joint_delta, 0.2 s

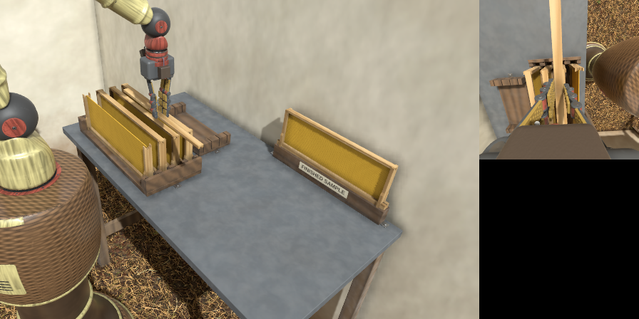R joints 47 -16 35 107 -1 54 82, 312 -300 271, -1 -1 -100, -79 62 0, 18. Torso joints 260. Base. Camera -753 -717 895, 81 11 -58, 19 -98 8

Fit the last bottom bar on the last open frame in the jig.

R417468506539507488574490
